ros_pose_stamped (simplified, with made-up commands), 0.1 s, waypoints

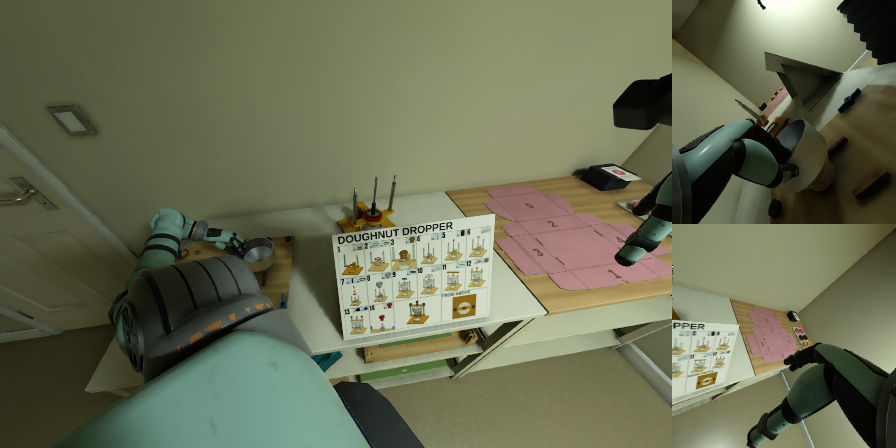R 405 11 482, 0 0 -100, 100 0 0, 81, tips 13 -10 103, 18 89 104, 3 90 105. L 91 642 104, 27 -17 -95, -80 50 -32, 0, tips 13 -32 104, 17 -43 106, 4 -43 105. Base. Head 52 41. Camera 70 70 655, 42 59 -69, 79 -61 -4
right_pose: {position: {x: 0.4054, y: 0.0107, z: 0.4821}, orientation: {x: 0.708, y: 0.706, z: 0.001, w: 0.001}}
right_gripper: {position: 0.0806}
right_thumb: {thumb_x: 0.0126, thumb_y: -0.0103, thumb_z: 0.1033}
right_index: {index_x: 0.0178, index_y: 0.0890, index_z: 0.1043}
right_middle: {middle_x: 0.0034, middle_y: 0.0896, middle_z: 0.1053}
left_pose: {position: {x: 0.0914, y: 0.6419, z: 0.1039}, orientation: {x: -0.480, y: 0.862, z: -0.143, w: 0.079}}
left_gripper: {position: 0.0000}
left_thumb: {thumb_x: 0.0127, thumb_y: -0.0322, thumb_z: 0.1040}
left_index: {index_x: 0.0172, index_y: -0.0428, index_z: 0.1056}
left_middle: {middle_x: 0.0039, middle_y: -0.0434, middle_z: 0.1054}
base: {forward: 0.0000, left: 0.0000, turn_left: 0.000}
head: {pan: 0.910, tilt: 0.723}

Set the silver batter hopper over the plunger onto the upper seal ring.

right_pose: {position: {x: 0.4059, y: 0.0103, z: 0.4820}, orientation: {x: 0.707, y: 0.707, z: -0.001, w: 0.000}}
left_pose: {position: {x: 0.0913, y: 0.6414, z: 0.1150}, orientation: {x: -0.481, y: 0.861, z: -0.144, w: 0.079}}
left_thumb: {thumb_x: 0.0137, thumb_y: -0.0415, thumb_z: 0.1001}
left_index: {index_x: 0.0171, index_y: -0.0354, index_z: 0.1021}
left_middle: {middle_x: 0.0040, middle_y: -0.0396, middle_z: 0.1036}
base: {forward: -0.0001, left: 0.0000, turn_left: 0.000}
head: {pan: 0.901, tilt: 0.719}
